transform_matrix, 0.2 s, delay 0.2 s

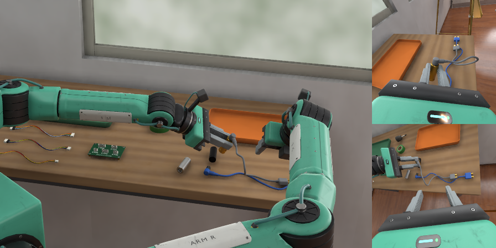R 806 -131 974, 31 58 -75, 72 -66 -21, 60. L 857 51 905, 71 -48 -51, -68 -66 -31, 19. Camera -264 -823 1736, 65 59 -48, 68 -73 3
right matrix: 0.620 0.720 0.312 0.806 0.477 -0.662 0.579 -0.131 0.623 -0.210 -0.753 0.974; gripper: 0.060
left matrix: 0.191 -0.680 0.708 0.857 -0.570 -0.664 -0.485 0.051 0.799 -0.311 -0.514 0.905; gripper: 0.019

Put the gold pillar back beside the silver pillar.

right matrix: 0.622 0.720 0.309 0.805 0.478 -0.661 0.578 -0.135 0.620 -0.212 -0.755 0.975
left matrix: 0.501 -0.454 0.737 0.853 -0.323 -0.888 -0.327 0.077 0.803 -0.074 -0.592 0.912; gripper: 0.000
